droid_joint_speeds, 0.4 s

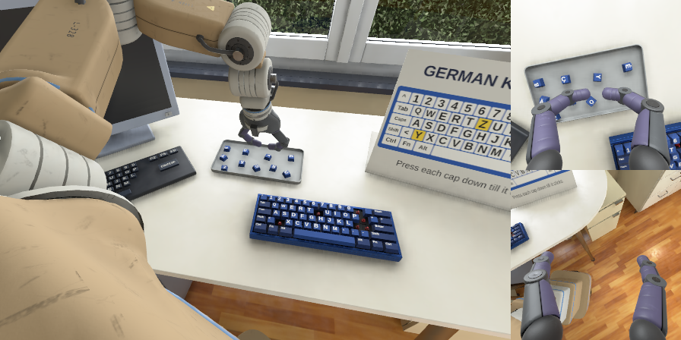R joints 33 108 22 141 -77 27 -120, 317 -384 280, 60 13 -79, 7 -99 -11, 126, tips 0 -74 146, 0 74 147. L joints 120 53 -124 112 -70 -8 -98, 437 395 58, 31 13 -94, 44 -90 2, 16, tips 0 17 130, 0 -16 131. Torso joints 439. Base. Head 46 46. Camera 81 58 480, 48 50 -72, 72 -69 0

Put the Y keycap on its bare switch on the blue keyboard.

[0.01, 0.00, 0.00, 0.00, 0.00, 0.00, 0.00, 0.00, 0.000, 0.000, 0.000, 0.000, 0.000, 0.000, -0.24, -0.08, -0.06, -0.22, 0.21, -0.12, -0.22, 0.87, 0.000, 0.000, 0.000, 0.000, 0.000, 0.000, 0.000, 0.000, 0.000, 0.000, 0.00, 0.00]
